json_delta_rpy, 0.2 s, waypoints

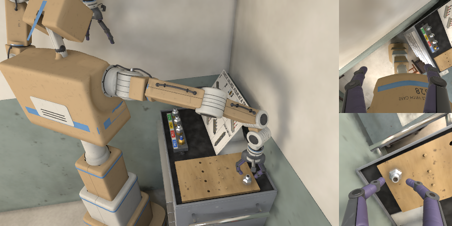R 140 -741 76, 0 0 -100, -10 100 0, 47, tips 0 -32 146, 0 32 147. L 296 60 535, 0 0 -100, 0 -100 0, 126, tips 0 75 146, 0 -74 147. Base. Camera -552 -729 941, 69 36 -63, 42 -91 -6

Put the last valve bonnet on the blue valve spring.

{"right": {"position": {"x": 0.5, "y": 0.4, "z": -24.1}, "rotation": {"roll": 0.1, "pitch": 0.1, "yaw": -0.5}, "grip": 0.38, "index": {"index_x": 0.0, "index_y": -0.1, "index_z": 0.1}}, "left": {"position": {"x": 0.0, "y": 0.1, "z": 0.0}, "rotation": {"roll": -0.1, "pitch": -0.1, "yaw": 0.0}}}
